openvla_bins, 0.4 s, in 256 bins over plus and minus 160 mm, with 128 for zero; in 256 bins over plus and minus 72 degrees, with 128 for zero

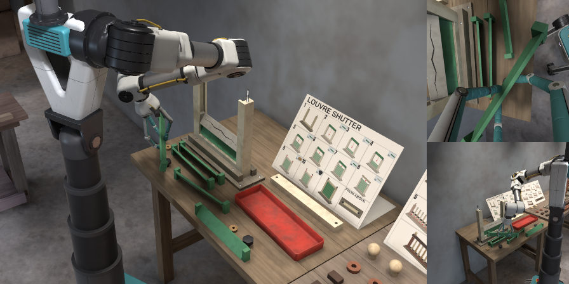R -171 -12 1910, 32 68 66, -94 29 16, 39, tips 0 3 198, 33 20 199, -31 19 199. Base. Camera 1206, 0 -83 -56

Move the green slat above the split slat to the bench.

115 177 156 119 111 93 58 128 128 128 128 128 128 128 128 128 128 128 128
